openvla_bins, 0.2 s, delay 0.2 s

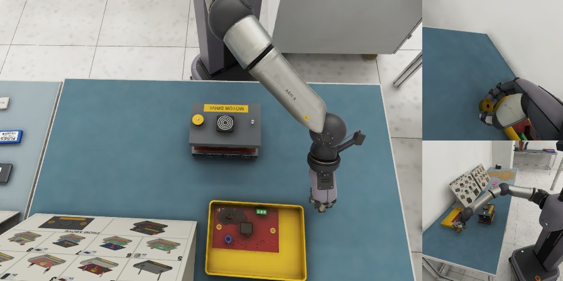R 260 133 725, 5 36 93, 7 93 -36, 20, tips 13 22 104, 20 55 105, 5 54 105, -8 35 48. Base. Camera 775, -5 -36 -93

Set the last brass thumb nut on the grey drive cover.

112 104 110 127 116 99 16 128 128 128 128 128 128 128 128 128 128 129 127 128 128 128
